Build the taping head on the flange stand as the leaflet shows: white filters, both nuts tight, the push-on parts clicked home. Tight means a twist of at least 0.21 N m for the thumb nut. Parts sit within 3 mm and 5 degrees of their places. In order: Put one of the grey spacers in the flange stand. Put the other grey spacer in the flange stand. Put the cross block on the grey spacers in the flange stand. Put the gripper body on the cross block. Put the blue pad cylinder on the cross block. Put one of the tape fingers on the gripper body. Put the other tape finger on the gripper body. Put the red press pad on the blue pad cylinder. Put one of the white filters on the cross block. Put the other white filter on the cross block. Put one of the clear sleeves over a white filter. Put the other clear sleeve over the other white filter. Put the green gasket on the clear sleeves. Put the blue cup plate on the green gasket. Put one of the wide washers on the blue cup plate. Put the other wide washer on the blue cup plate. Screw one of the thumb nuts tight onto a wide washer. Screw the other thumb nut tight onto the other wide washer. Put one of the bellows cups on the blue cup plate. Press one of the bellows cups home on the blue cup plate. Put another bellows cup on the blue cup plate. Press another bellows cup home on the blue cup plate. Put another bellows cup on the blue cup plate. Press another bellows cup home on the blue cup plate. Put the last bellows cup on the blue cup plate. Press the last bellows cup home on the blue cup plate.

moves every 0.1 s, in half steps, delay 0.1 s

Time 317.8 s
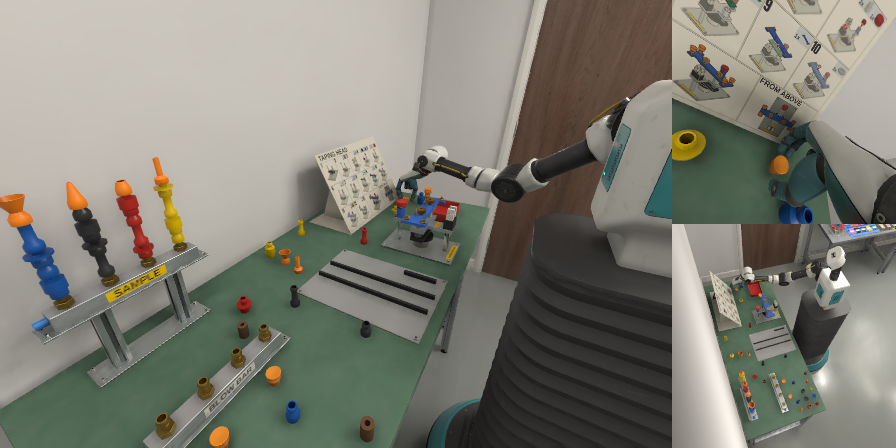C526 R570622557500600500431500573040t515519624i523574625m506574625r490541566l479539560e632578474

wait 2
Rt500507500i500494500m500494500
Rt500513500i500488500m500488500
Rt500513500i500488500m500488500
Rt500501500i500499500m500499500
Rt501504498i500499499m500498498r500500499l500501499
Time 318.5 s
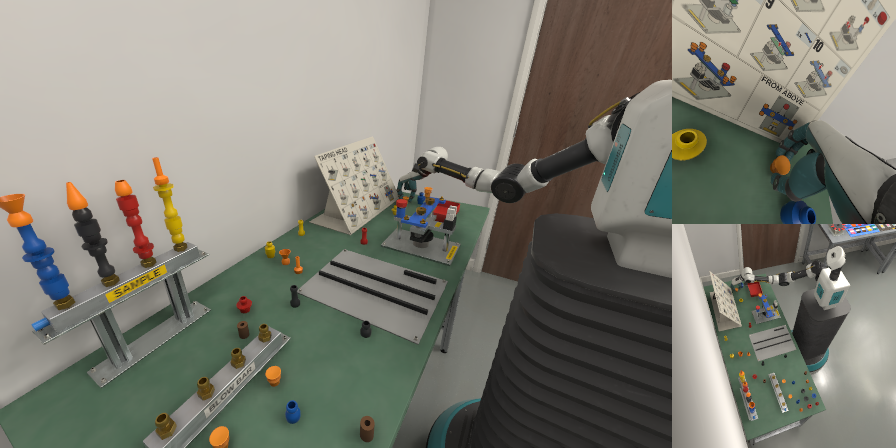C526 R570622557500600500431500573021t515529625i524564626m506565626r490541566l479539560e632578473

Rt501509497i499497499m500496498r500500497l501500497
R502490497t501511497i499495499m500495498
R502464492500498500500i499495499m500495499r500500497l501501497
R505434484500494500500i500494498m500494498r500500497l501501497
R507422460500482500500
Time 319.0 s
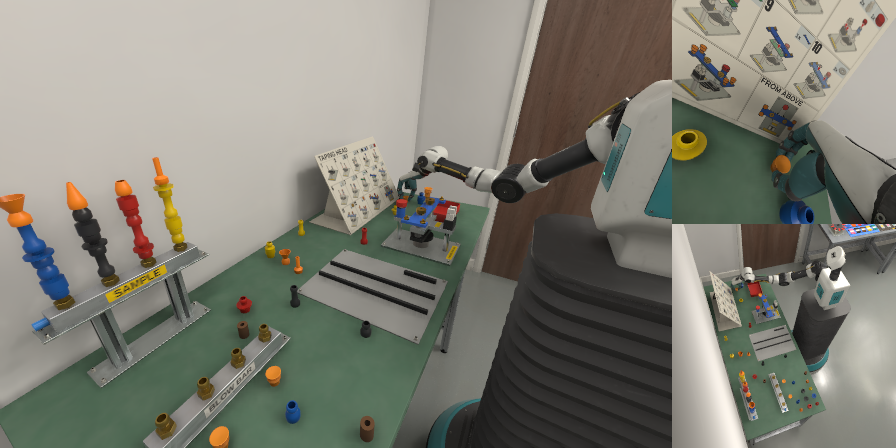C526 R570619557499600500431500572018t515531624i523564625m507564625r490541562l479539556e633578474

R512428435500470500500t500509498r500500497l500500498
R515436419500462500500i499496499l500500498
R515442414500460500500
R515444414498460499500r500501497l500501498
R513444415498460499500
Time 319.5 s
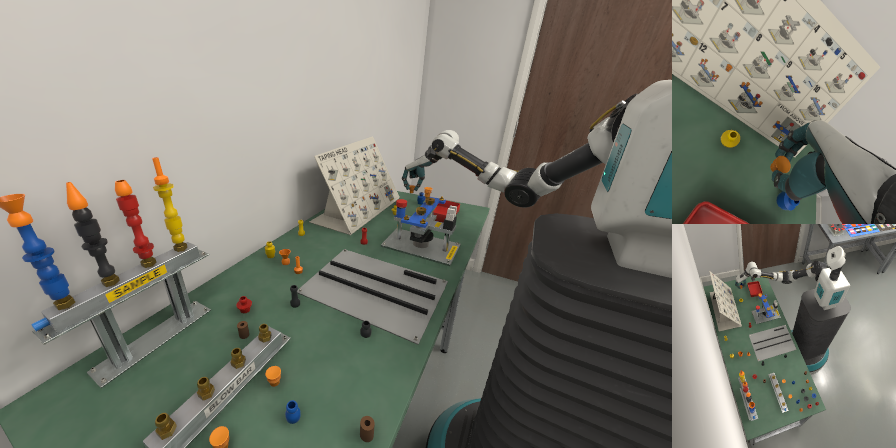C526 R573603540499600501414499551017t515532624i523563625m507563625r490540559l479540553e647582474

R514444416497460501500
R515444414497460501500
R515444414498460499500i500495499r500501499l500501499
R513444415498460499500
R514450413497460501500
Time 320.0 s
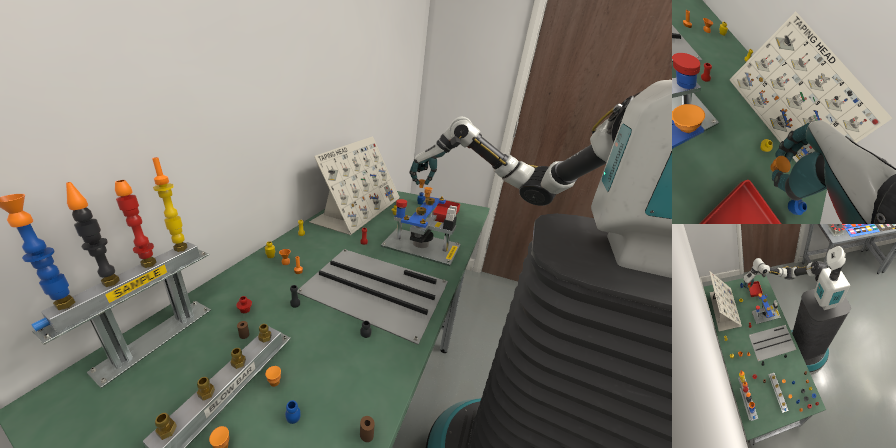C526 R577590520500600501402499520016t515532624i524563625m507563625r490542556l478541551e659580477

R514456416497460501500
R514470416498460499500
R513480415498460499500
R513492415497460501500
R513496415497460501500
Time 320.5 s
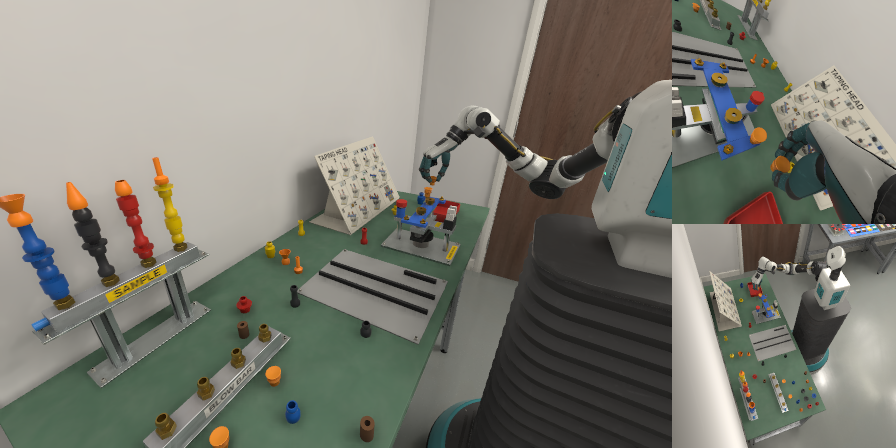C526 R580582499499600501401500486016t515532624i524562625m507563625r490542556l478542551e667576480

R512496419498462499500
R510496427498466499500
R507498453498478499500
R502498480
hold
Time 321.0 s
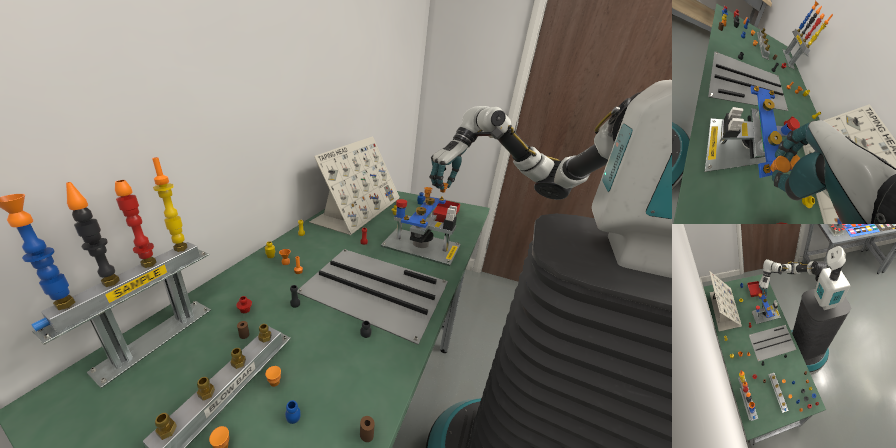C526 R583582483500600500408500461016t515532624i524562625m507563625r490542556l478542551e669577479

R498496499499500502500
hold
hold
hold
hold
hold
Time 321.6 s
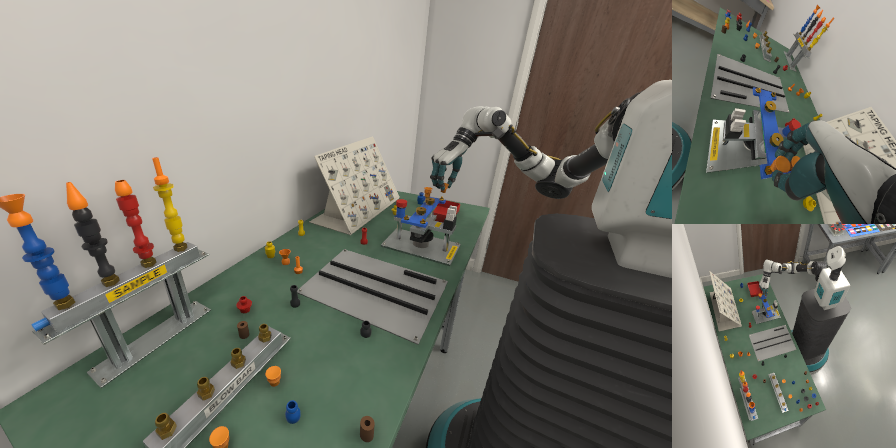C526 R583582484499600499408499460016t515532624i524562625m507563625r490542556l478542551e669577479

R498500496
hold
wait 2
R498506499
R498514499
R497516498
